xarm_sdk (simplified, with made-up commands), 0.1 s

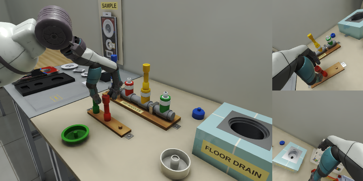R 694 0 356, 0 0 -100, 100 0 0, 119, tips 21 -14 152, 30 130 154, 6 130 155. L 564 490 106, -1 0 -100, -100 -10 1, 36, tips 22 -31 153, 33 -87 154, 9 -88 154. Base. Camera 311 22 379, 57 69 -43, 77 -64 0
right.set_servo_cartesian([693.8, -0.3, 355.5, -180.0, 0.0, 89.9])
right.set_gripper_position(850)
right.move_thumb(21.3, -13.6, 151.9)
right.move_index(30.0, 129.6, 153.6)
right.move_middle(5.7, 130.2, 154.5)
left.set_servo_cartesian([564.0, 489.8, 106.1, 179.5, 0.2, -84.4])
left.set_gripper_position(257)
left.move_thumb(21.7, -31.3, 152.7)
left.move_index(33.4, -87.0, 154.3)
left.move_middle(9.2, -88.2, 153.9)
base.move(0.0, 0.0, 0.0)

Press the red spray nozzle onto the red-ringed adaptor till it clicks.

right.set_servo_cartesian([694.0, -0.3, 355.5, -180.0, -0.1, 89.9])
left.set_servo_cartesian([564.3, 490.1, 104.1, 179.6, 0.2, -84.4])
left.set_gripper_position(153)
left.move_thumb(21.7, -39.3, 152.7)
left.move_index(33.4, -78.0, 154.3)
left.move_middle(9.2, -78.2, 153.9)
base.move(0.1, 0.0, 0.0)
